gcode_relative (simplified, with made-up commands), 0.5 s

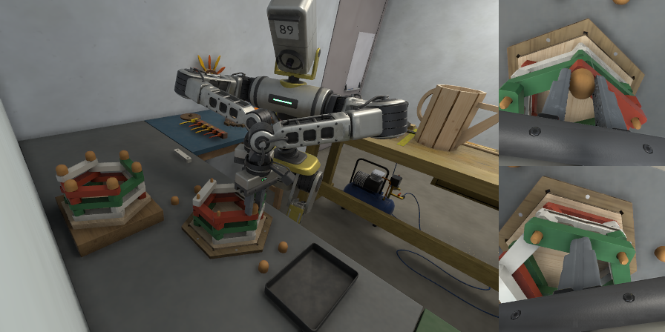R 370 46 125, 0 0 -100, -26 97 0, 0. L 474 119 127, 0 0 -100, 97 -26 0, 26. Base. Camera 956 367 553, -76 -43 -48, -53 84 9

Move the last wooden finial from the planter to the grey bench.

T1 G91 G1 X-0.2 Y0.0 Z-4.9
T2 G91 G1 X0.0 Y0.4 Z9.1 A0.0 B0.0 C0.0 S0.0
